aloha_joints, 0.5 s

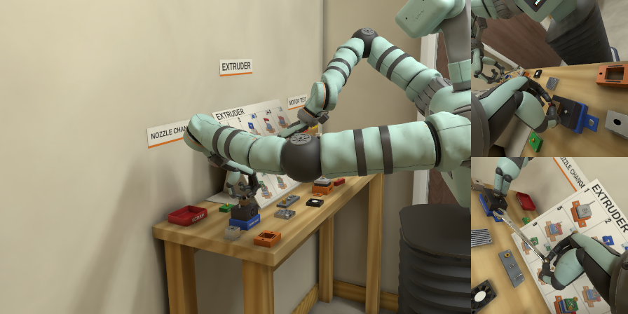R joints 138 66 -122 127 82 -59 109, 502 -136 123, -1 0 -100, 99 10 -1, 0, tips 15 29 91, 15 49 92, 5 29 64. L joints 90 28 -50 46 153 -132 -49, 580 76 67, 0 0 -100, 73 68 0, 5, tips 15 -27 91, 15 -52 92, 5 -37 62. Torso joints 165. Base. Camera 296 1050 404, 29 -93 -22, -96 -29 -4
[1.566, 0.482, -0.874, 0.795, 2.673, -2.305, -0.862, 0.06, 0.015, -0.027, 0.091, 0.015, -0.052, 0.092, 0.005, -0.037, 0.062, 2.407, 1.145, -2.126, 2.216, 1.439, -1.025, 1.897, 0.00, 0.015, 0.029, 0.091, 0.015, 0.049, 0.092, 0.005, 0.029, 0.064, 0.165, 0.000, 0.000, 0.000]

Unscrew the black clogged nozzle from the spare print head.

[1.563, 0.485, -0.875, 0.804, 2.669, -2.302, -0.859, 0.00, 0.015, -0.030, 0.091, 0.016, -0.046, 0.092, 0.005, -0.037, 0.062, 2.406, 1.145, -2.125, 2.216, 1.439, -1.024, 1.896, 0.00, 0.019, 0.055, 0.070, 0.022, 0.025, 0.070, 0.005, 0.029, 0.064, 0.165, 0.000, 0.000, 0.000]
